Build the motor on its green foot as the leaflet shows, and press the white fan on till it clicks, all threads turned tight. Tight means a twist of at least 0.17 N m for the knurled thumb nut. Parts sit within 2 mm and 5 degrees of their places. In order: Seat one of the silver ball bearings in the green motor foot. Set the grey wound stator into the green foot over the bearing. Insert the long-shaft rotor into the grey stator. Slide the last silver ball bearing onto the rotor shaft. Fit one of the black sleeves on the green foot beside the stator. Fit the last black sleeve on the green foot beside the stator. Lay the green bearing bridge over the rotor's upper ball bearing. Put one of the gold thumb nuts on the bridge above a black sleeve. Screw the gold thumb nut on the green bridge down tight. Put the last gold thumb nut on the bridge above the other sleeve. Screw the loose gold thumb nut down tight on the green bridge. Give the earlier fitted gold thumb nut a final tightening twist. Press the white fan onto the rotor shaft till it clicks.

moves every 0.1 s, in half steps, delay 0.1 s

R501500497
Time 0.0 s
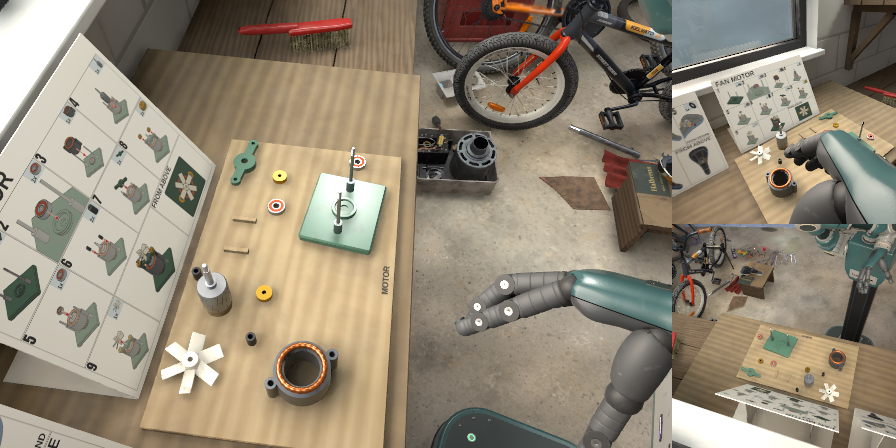C556 R538593278444575465447500585096t515488623i521606624m504606625r487607622l472604602e562539348

Rm500498500
Ri498500500m500481499r500489501l500498501
Ri496500500m500456485r500458494l502476507
Ri495500500m502444462r502436467l506446496
Rm502457456r503447447l507438468
Ri498500500m502481467r502475452l504460454
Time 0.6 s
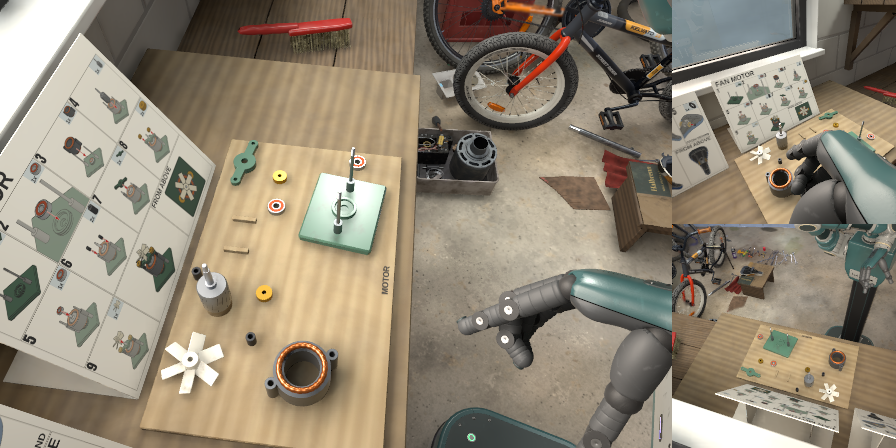C556 R538593278444575465448500585077t515488623i517605624m505554601r488552605l476565606e562539348

Rm501495486l502487464
Rm500498493
Rm500500495r500500498
Rl501500498
R502504495498500496500
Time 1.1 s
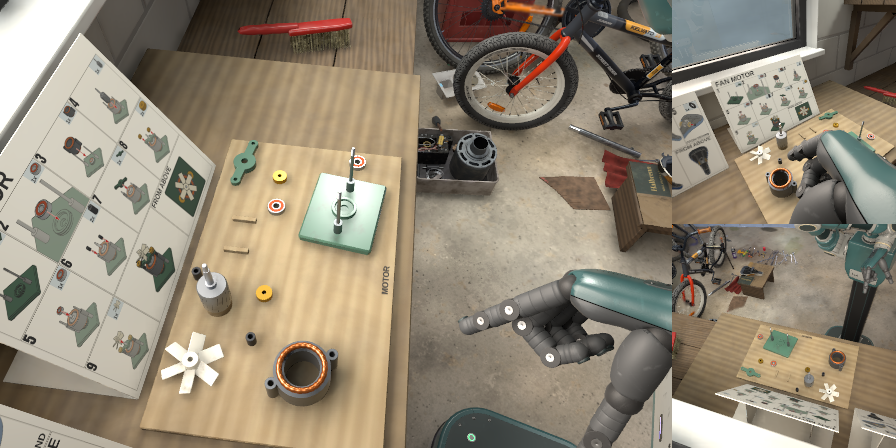C556 R538593278444575465448500585072t515488623i516605624m506543575r490540567l479539563e562539348

R505508491495500493500l500500498
R506514489489502489500l500500498e498504505
R510520487485504485500e501504508
R513526484480504478500l500500498e498506512
R515528478476506473500e494512516
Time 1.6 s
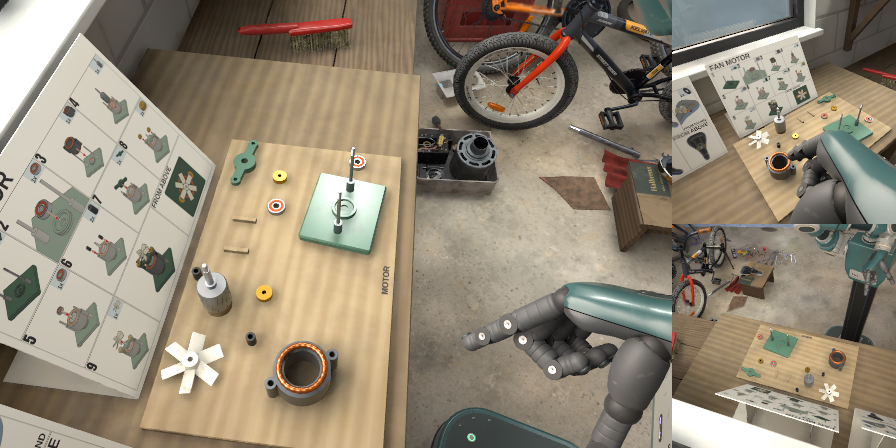C556 R539597276451577460450512585072t515488623i516605624m506544574r490540567l479539561e561540349

R517530473471508469500e492514517
R522530469467510464500e493516518
R527528462461512460500e492518521
R532524458457516455500e491520524
R533516451451520451500e489524526
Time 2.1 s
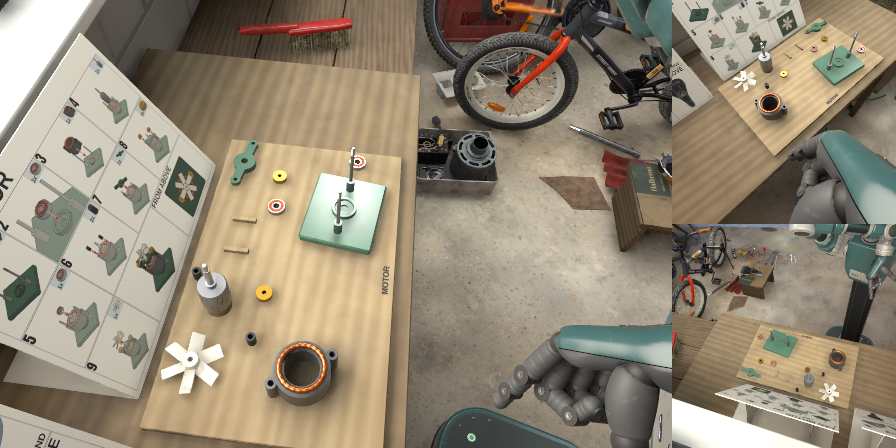C556 R545605268470575440467550580072t515488623i516605624m506544574r490540567l478539559e560543353

R533504445447524447500e490526528
R531492441445530443500e488528529
R525478437441534438500e489530531
R518464436438540435500e490534533
R507452440436548432500e492538536
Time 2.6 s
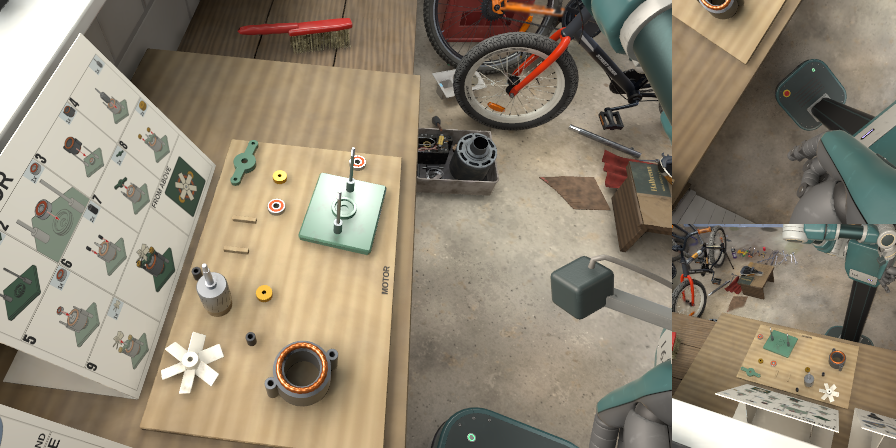C556 R553602252483550415520586547072t515488623i516605624m506544574r490540567l478539559e557549359

R493444449438556426500e491542539
R480438458438560422500e491546541
R470438471440564415500
R461440484441566408500
R451442497442566401500
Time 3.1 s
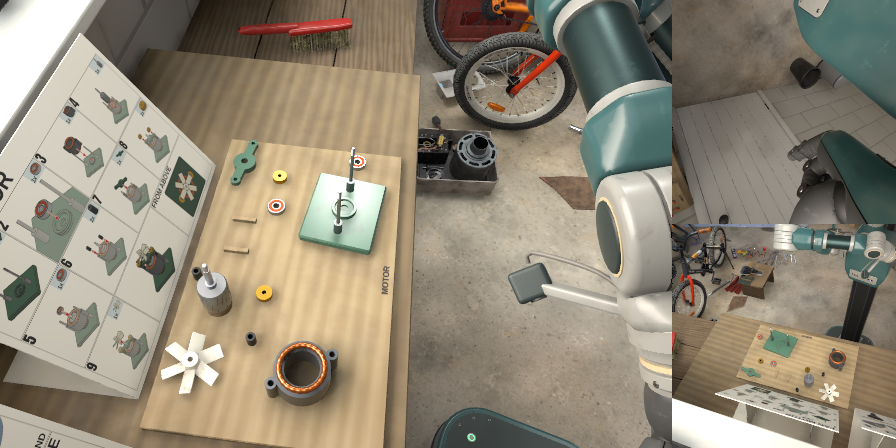C556 R548586242459521411580555476072t515488623i516605624m506544574r490540567l478539559e556558368

R441446510440562395500e503558547
R431450523437558392500e503564547
R422456536434556391500e505562543
R413464550431554390500e509558542
R408476563428550392500e513558540
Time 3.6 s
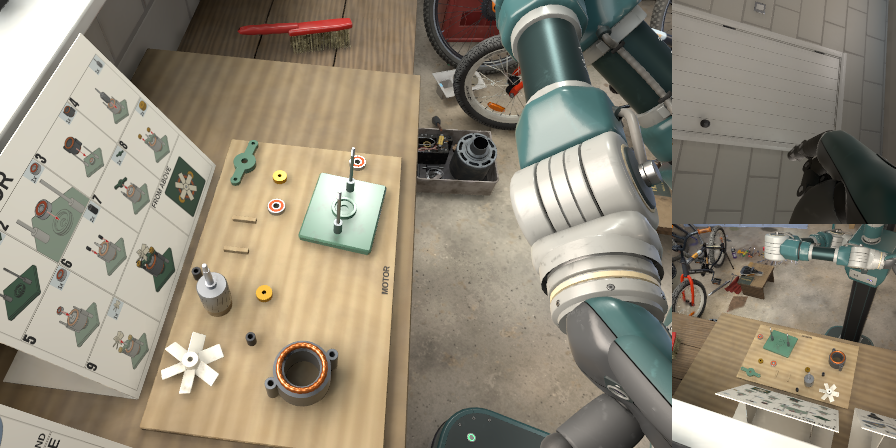C556 R530573249438529427556452432072t515488623i516605624m506544574r490540567l478539559e557570379

R402488577423548396500e517554539
R400502591420548404500e518556538
R398514602419550413500e518552532
R393524615425556426500e515550526
R387532629435564441500e510548519
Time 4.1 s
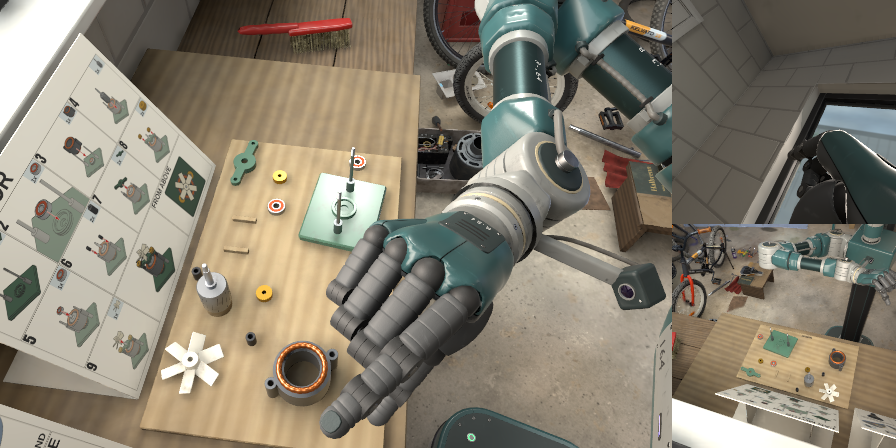C556 R503573272437535431467407483072t515488623i516605624m506544574r490540567l478539559e561584388

R384542641454572452500e506544515
R387554648474576459500e497544503
R401568651492576460500e493544499
R422582649505574455500e489540496
R445592641511568450500e489538494
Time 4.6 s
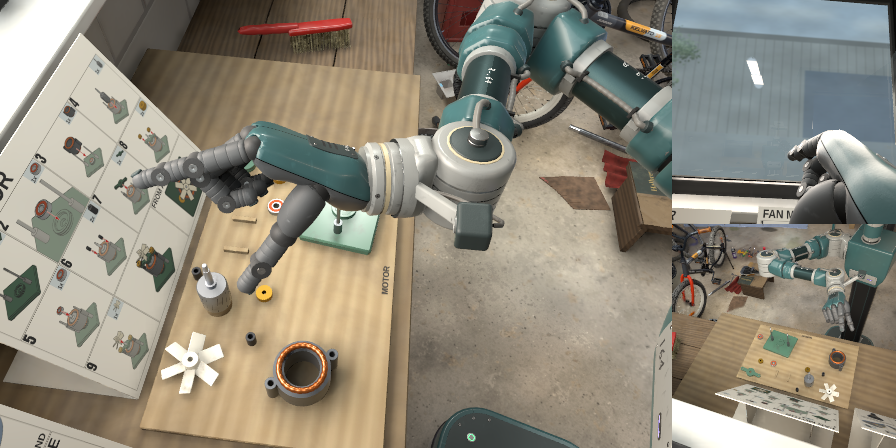C556 R475587311419548466441430540072t515488623i516605624m506544574r490540567l478539559e562596391

R469598631513558444500e491538495
R490600619515550439500e491538493
R509596607514542437500e492534492
R521592591514534437500e492536492
R533582577513526438500e495530493
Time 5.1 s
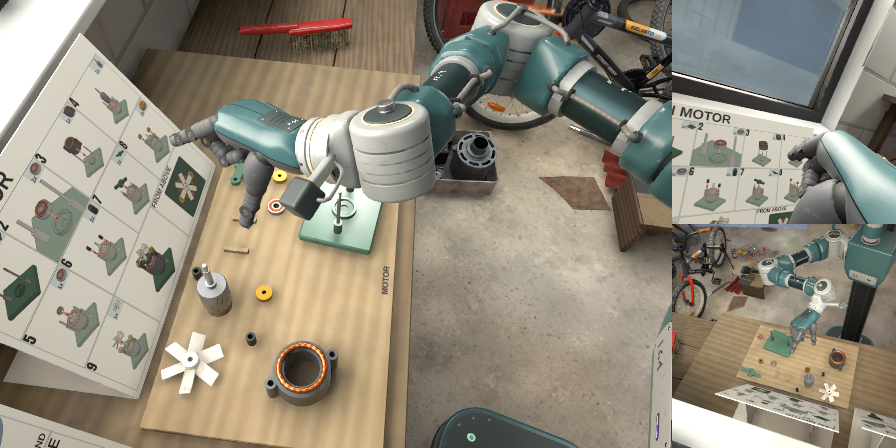C556 R471614345448585506435456563072t515488623i516605624m506544574r490540567l478539559e560606390

R540576563511518439500e495528493
R542562552506512443500e498522496
R541554541504508448500e498520496
R539542531502506458500e498520494
R534532523500504465500e502514499
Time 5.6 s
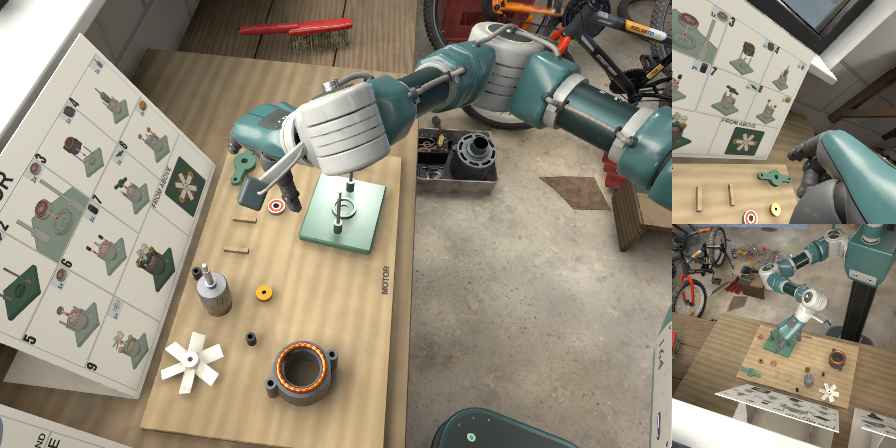C556 R483632360496599516429486570072t515488623i516605624m506544574r490540567l478539559e560612389

R528524514499502472500e498512496
R519516509500500480500e499508498
R512510503502500488500e499506498
R506502499500500496500
hold
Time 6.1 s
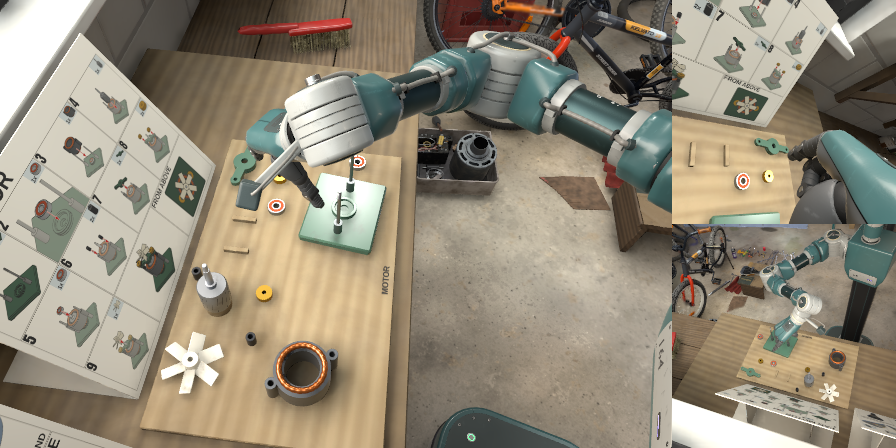C556 R489637364515598516429500570072t515488623i516605624m506544574r490540567l478539559e560615389

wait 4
R500496496
hold
hold
hold
R503500497
hold
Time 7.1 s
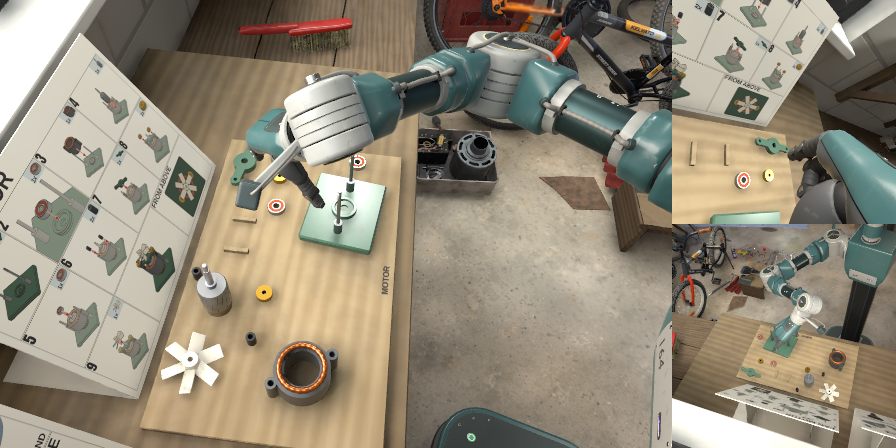C556 R489637363515598515429500570072t515488623i516605624m506544574r490540567l478539559e560615389

Re503496501
R501500497e504490500
Re507486501
Re507484501
Re507482501
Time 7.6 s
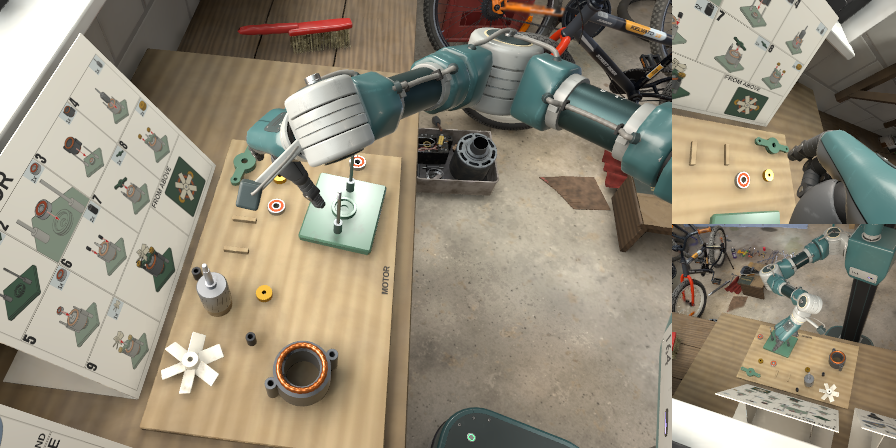C556 R489637363515598515429500570072t515488623i516605624m506544574r490540567l478539559e561613389

Re507480501
Re507480501
Re506482499
Re506482499
Re506482499
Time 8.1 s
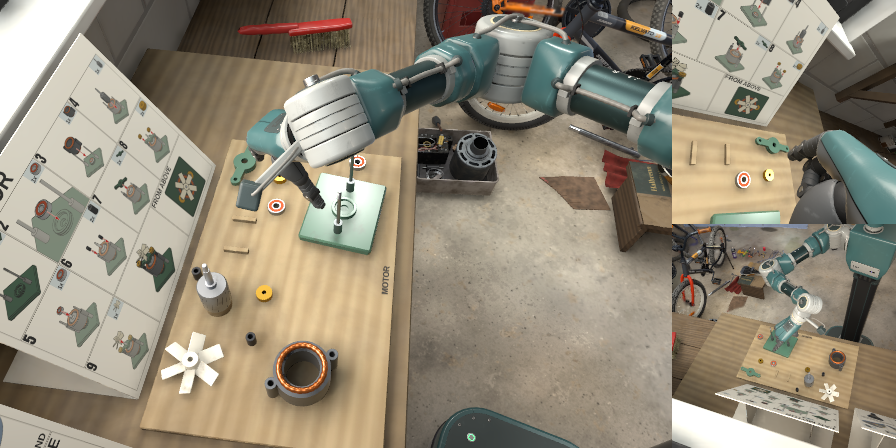C556 R489637363515598515429500570072t515488623i516605624m506544574r490540567l478539559e562608389

R501498497e506482499
Re506480498
Re506478498
Re506484498
hold
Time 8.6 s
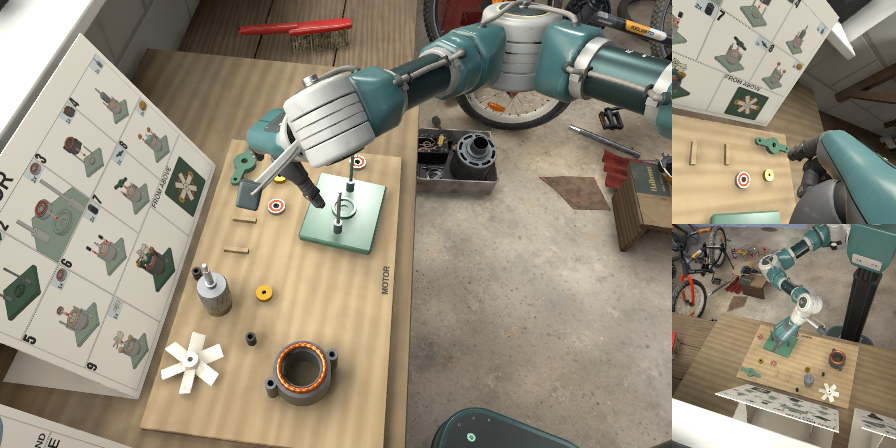C556 R489637363515598515429500570072t515488623i516605624m506544574r490540567l478539559e564603389

hold
hold
hold
hold
hold
R500504500t500506501i499495501
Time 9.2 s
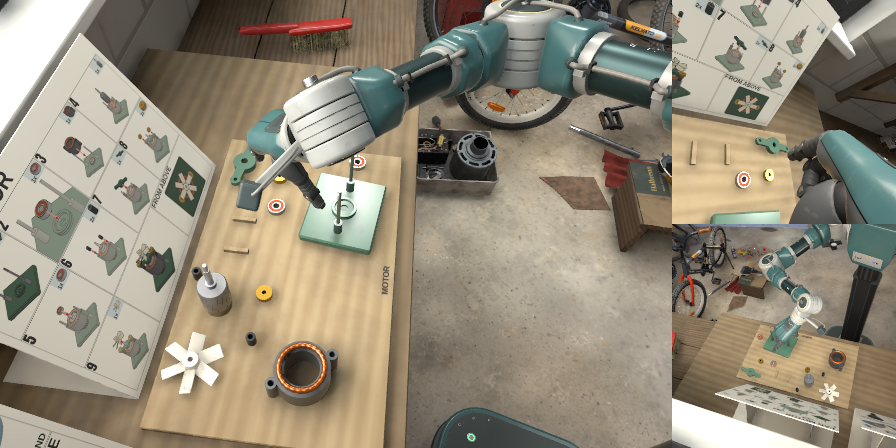C556 R489637363515598515429500570072t515488623i516605624m506544574r490540567l478539559e564602389

R498514505500502500500t500511501i499489501
R497522508500504500500t500512501i500489501
R498526510500504500500t500511499i500488496
R497532512500506500500t500510494i500487488
R494540518500508500500t500512487i501486483
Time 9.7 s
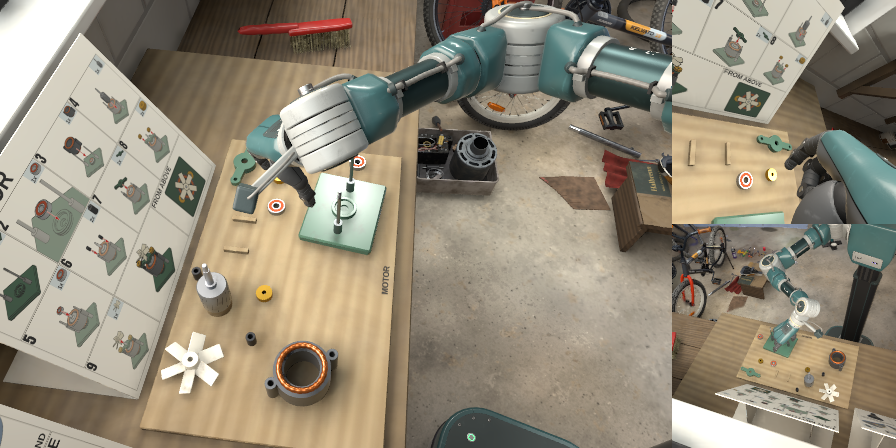C556 R488642366516598515431500572050t515502624i515589623m506544574r490540567l478539559e565604388

R491546519500508500500t500511484i501489487
R491550519500508500500t501510487i501497493
R492552521503508501500t500505493i500497498e502512495
R492554523503508501500t500503498
R492550523500508500500i501496500r500500499
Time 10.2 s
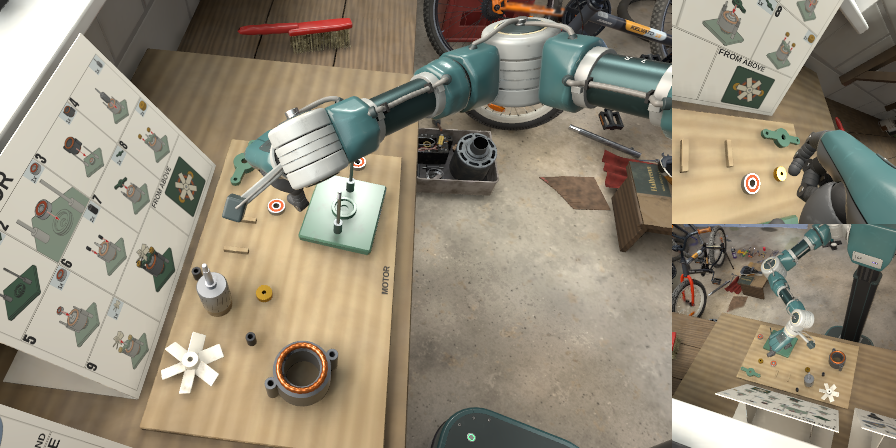C556 R485655371517598514436500577028t516517607i516576608m506544574r490540567l478539559e566608387

R492548521500508500500t500506499i501492498m500500498r500501498l501501499
R493546518501508502500t500502500i500499500m500499500r500501500l501500500
R494546518501506502500m500500501
R496536515500504500500r500500501
R496526511500504500500
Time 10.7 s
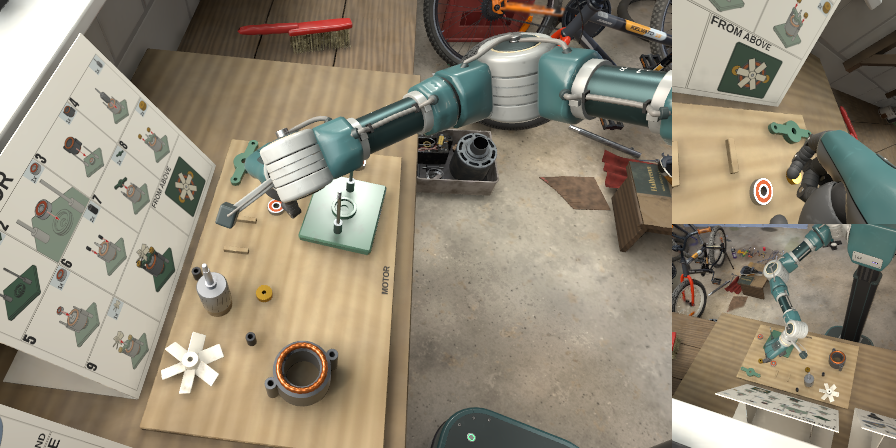C556 R483668377518598513441500581023t516520607i517573607m506544574r490541566l479539559e566613385

R496518506501504502500i500501500
R498516505
hold
R500502500
hold
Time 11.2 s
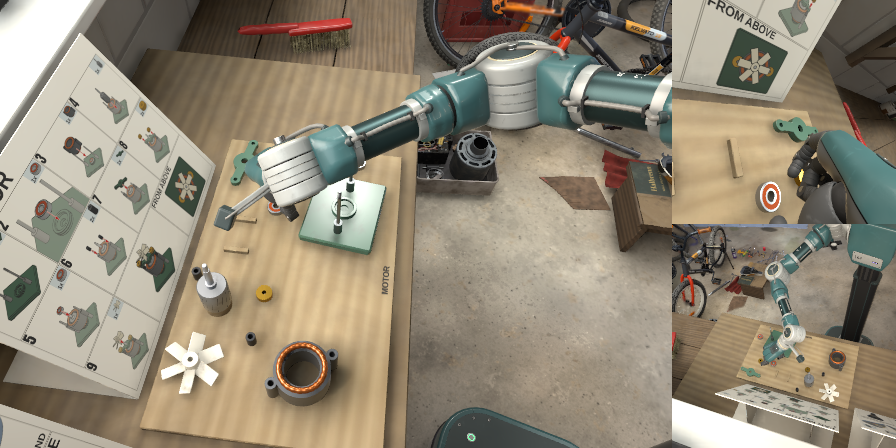C556 R482672379518598512443500582025t516520607i516574607m506544574r490540566l479539559e566615383

hold
R502510499
R501524502
R503530501
R502526499
R502520499
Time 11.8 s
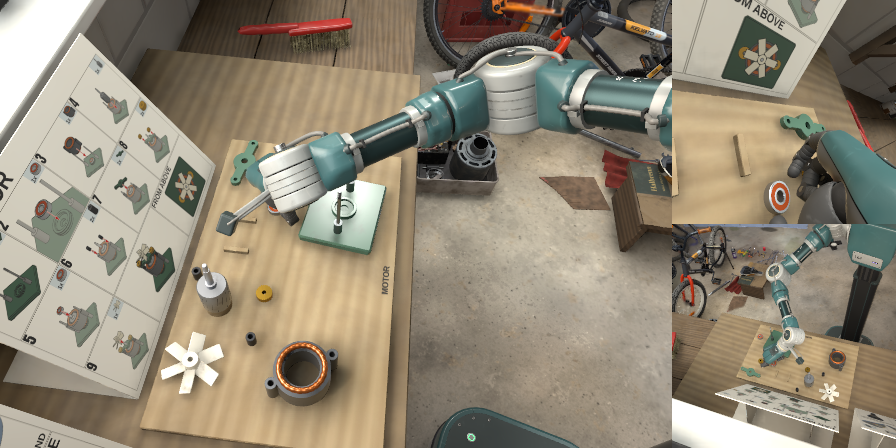C556 R482677380518598512443500582025t516520607i516574607m506544574r490540566l479539559e566616382

R501516497
R501508497500502500500
Re496496500
Rt501499500
Ri500501502
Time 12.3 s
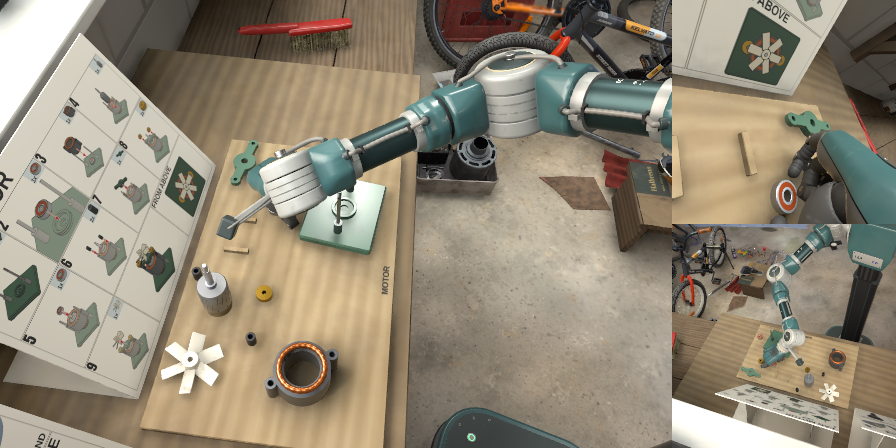C556 R482679380517598512444500583024t516520606i517574606m506544574r490540566l479539559e565617382

Rt501502500i500498502
R504502498t501504500i500496501
R504500498
Ri500496501
Rt500503500i500496501
Ri500496501
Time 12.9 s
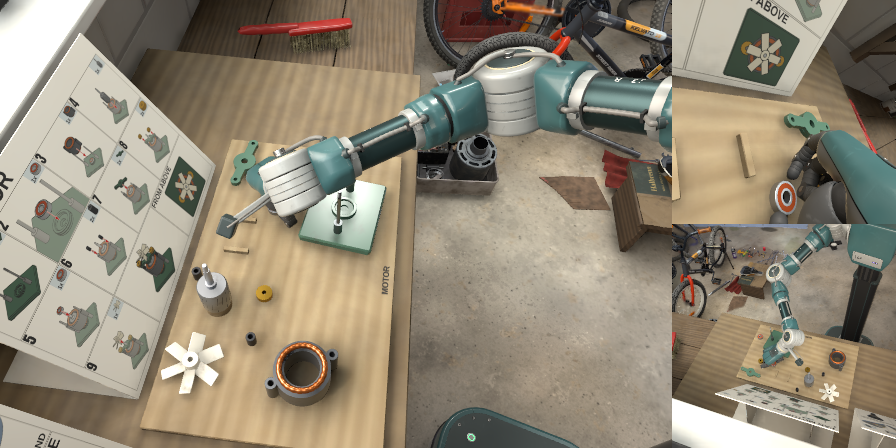C556 R482678380517598512444500583020t517523606i517571607m506544574r490540566l479539559e565616382

Rt501503500i501495500
Ri501495500
Rt501503500i501495500
Rt500498500i500499500
Rt499500499i500498499m500500499r500500499
Rt500503498i501495498m500500497r500500497l500500498
Rt500505498i501494498l501500497
Rm500500497r500500497
